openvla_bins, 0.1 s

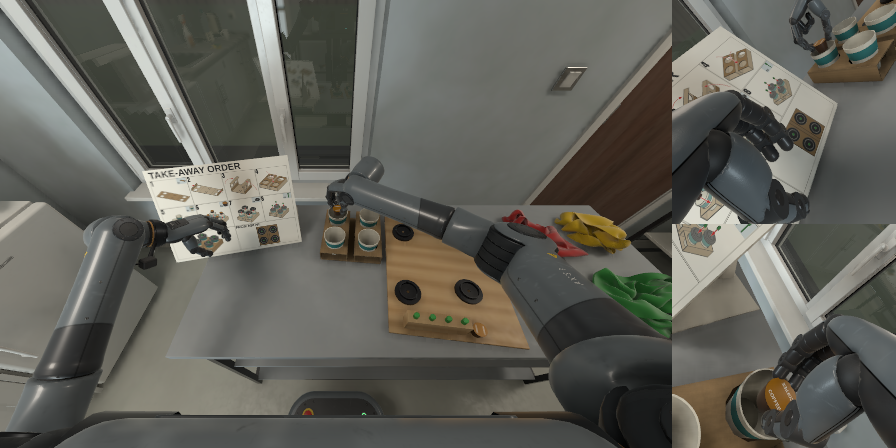R 7 -58 782, 1 66 75, -61 -59 53, 29, tips 17 24 123, 26 70 125, 6 69 125, -14 43 57. L -341 58 641, 21 54 81, -60 73 -33, 44, tips 17 -17 124, 26 -77 124, 6 -77 124, -15 -77 121. Base. Head 0 49. Camera 654, 0 -66 -75

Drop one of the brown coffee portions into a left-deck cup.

128 128 128 128 128 128 36 128 128 128 128 128 128 128 128 128 128 128 128 128 128 128 128 128 128 116 128 128 128 128 128 128 128 128 128 128 128 128 128 128 128 128 128
